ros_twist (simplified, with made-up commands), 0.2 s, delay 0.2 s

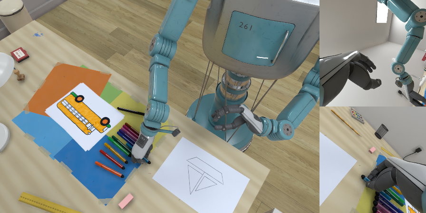R 588 -241 16, 0 0 -100, 95 -30 0, 6, tips 15 35 125, 21 56 126, 4 57 126. L 446 -28 214, 54 -81 -22, 16 35 -92, 34, tips 15 -22 124, 21 -71 125, 4 -71 125. Camera 850 -40 875, -49 -23 -84, -40 92 -2

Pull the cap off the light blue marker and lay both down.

right_twist: {linear: {x: -0.002, y: 0.007, z: 0.080}, angular: {x: 0.09, y: 0.08, z: -0.02}}
right_gripper: {position: 0.000}
right_thumb: {thumb_x: 0.000, thumb_y: 0.000, thumb_z: 0.000}
right_index: {index_x: 0.000, index_y: 0.000, index_z: 0.000}
right_middle: {middle_x: 0.000, middle_y: 0.000, middle_z: 0.000}
left_twist: {linear: {x: 0.000, y: 0.000, z: 0.000}, angular: {x: 0.00, y: 0.00, z: 0.00}}
left_gripper: {position: 0.034}
left_thumb: {thumb_x: 0.000, thumb_y: 0.000, thumb_z: 0.000}
left_index: {index_x: 0.000, index_y: 0.000, index_z: 0.000}
left_middle: {middle_x: 0.000, middle_y: 0.000, middle_z: 0.000}
